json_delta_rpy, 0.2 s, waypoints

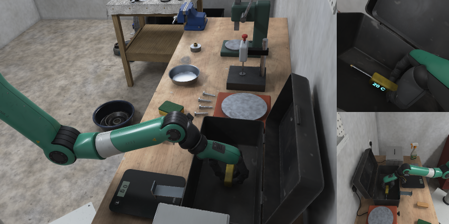R 671 -429 36, 10 -9 -99, 70 -70 14, 21, tips 22 36 153, 30 77 154, 6 77 154. Camera 263 -901 832, 33 70 -64, 86 -50 -10

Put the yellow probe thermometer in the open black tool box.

{"arm": {"position": {"x": -0.9, "y": 0.9, "z": -4.7}, "rotation": {"roll": 0.0, "pitch": -0.1, "yaw": 0.0}, "grip": 0.05, "thumb": {"thumb_x": 2.0, "thumb_y": 19.9, "thumb_z": -5.8}, "index": {"index_x": -0.6, "index_y": -12.0, "index_z": -3.9}, "middle": {"middle_x": 0.2, "middle_y": -5.7, "middle_z": -1.9}}}
